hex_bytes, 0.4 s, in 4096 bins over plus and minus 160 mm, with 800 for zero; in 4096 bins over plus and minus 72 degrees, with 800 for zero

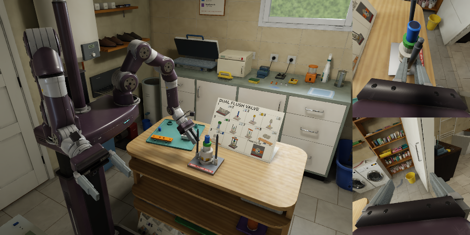R -181 469 537, 73 31 -61, -66 10 -74, 94. L 100 780 1236, 56 67 -48, -65 0 -76, 22. Base. Camera 1746, -1 45 89, 100 1 0

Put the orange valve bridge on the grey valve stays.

8007F980B8008008000007F87FA6E5800800800C2B800800800
